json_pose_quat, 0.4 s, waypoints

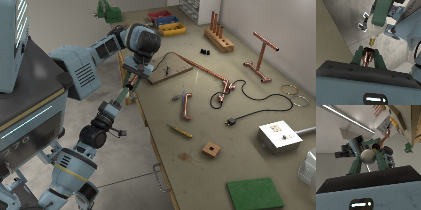R 259 330 139, -12 96 25, -57 14 -81, 39. L 233 389 123, -27 -37 -89, -86 -32 39, 32. Camera 824 -194 727, -46 60 -65, 81 59 -3
{"right": {"position": [0.259, 0.330, 0.139], "rotation": [0.742, -0.595, 0.138, 0.276], "gripper": 0.039}, "left": {"position": [0.233, 0.389, 0.123], "rotation": [0.234, 0.811, -0.536, -0.012], "gripper": 0.032}}

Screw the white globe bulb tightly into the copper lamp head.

{"right": {"position": [0.256, 0.341, 0.137], "rotation": [0.747, -0.590, 0.139, 0.274], "gripper": 0.033}, "left": {"position": [0.234, 0.389, 0.123], "rotation": [0.234, 0.811, -0.536, -0.013], "gripper": 0.000}}
